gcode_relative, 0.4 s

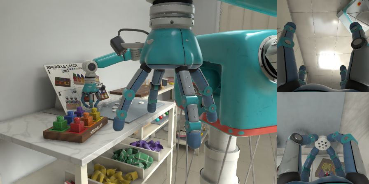R 460 -512 47, 0 0 -100, 100 1 0, 28, tips 0 -22 122, 21 0 121, 0 20 121, -21 0 121. L 393 372 240, 0 0 -100, 0 -100 0, 126, tips 0 73 123, 73 0 123, 0 -73 123, -73 0 123. Base. Camera 515 646 335, -27 -95 -18, -96 27 1

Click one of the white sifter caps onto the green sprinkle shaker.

T1 G91 G1 X25.6 Y55.8 Z54.7 A0.0 B0.0 C0.0 S13.7
